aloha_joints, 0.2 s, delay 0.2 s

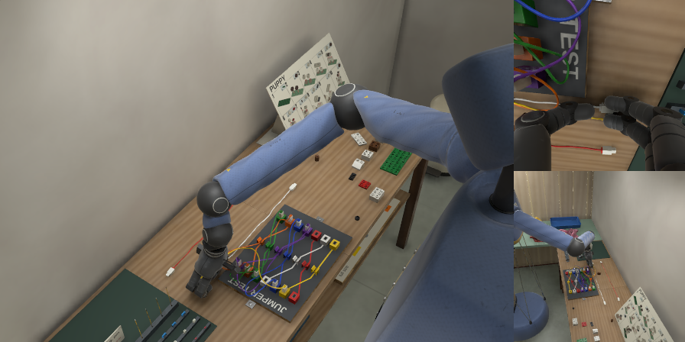R joints 70 21 -101 93 -65 -30 57, 731 5 8, 20 3 -98, -18 98 0, 13, tips 0 -19 158, 15 17 160, -15 17 160. Torso joints 844. Base. Camera -80 654 1445, 49 -52 -69, -73 -68 -1
[1.215, 0.375, -1.770, 1.620, -1.135, -0.529, 0.988, 0.09, 0.000, -0.019, 0.158, 0.015, 0.017, 0.160, -0.015, 0.017, 0.160, 0.844, 0.000, 0.000, 0.000]

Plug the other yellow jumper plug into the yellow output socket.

[1.206, 0.373, -1.774, 1.608, -1.121, -0.535, 0.972, 0.09, 0.000, -0.019, 0.159, 0.015, 0.017, 0.161, -0.015, 0.017, 0.161, 0.844, 0.000, 0.000, 0.000]
